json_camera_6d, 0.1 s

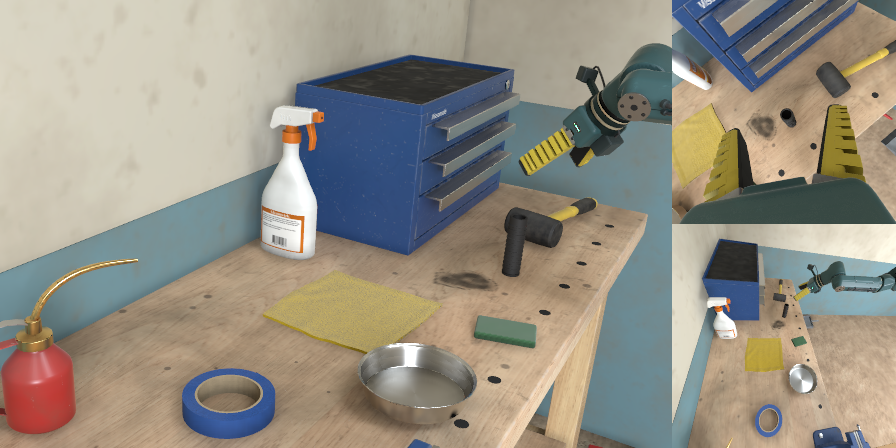R 350 -97 1278, -40 49 77, 83 -16 53, 92. Base. Camera 1386, 6 -93 -36
{"arm": {"position": [0.350, -0.097, 1.278], "rotation": [-0.381, -0.859, 0.343, 0.832, -0.157, 0.532], "gripper": 0.092}, "base": [0.000, 0.000, 0.000]}

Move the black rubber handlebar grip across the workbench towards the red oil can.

{"arm": {"position": [0.349, -0.078, 1.285], "rotation": [-0.382, -0.858, 0.343, 0.832, -0.157, 0.532], "gripper": 0.092}, "base": [0.000, 0.000, 0.000]}
